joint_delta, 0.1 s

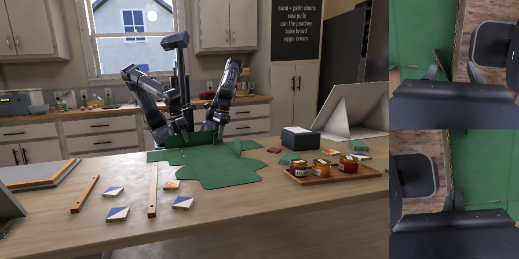R joints 1 25 26 103 -20 56 -57, 433 -68 861, 3 26 -97, 100 1 4, 3. L joints -8 21 10 105 -11 55 -66, 428 93 861, 4 -26 -97, -100 -1 -4, 60. Torso joints 363. Base. Camera 1424 -220 1142, -96 19 -22, 21 98 -6

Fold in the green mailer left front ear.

R505502501502504496494498 L466508508510495487545500 B500500500
